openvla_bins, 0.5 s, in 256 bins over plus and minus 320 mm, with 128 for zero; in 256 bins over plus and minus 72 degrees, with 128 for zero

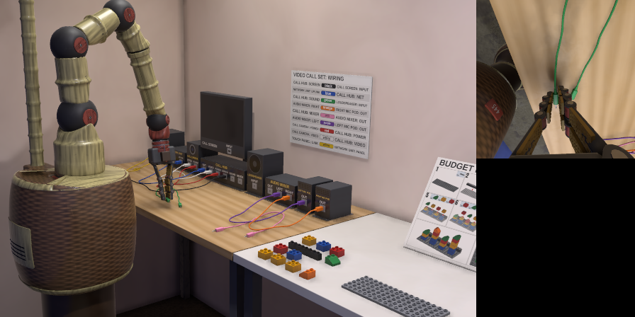R -269 136 2196, 10 99 6, 87 -12 48, 11. Base. Camera 1451, 0 -98 -21

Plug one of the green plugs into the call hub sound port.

161 111 89 128 126 127 0 128 128 128
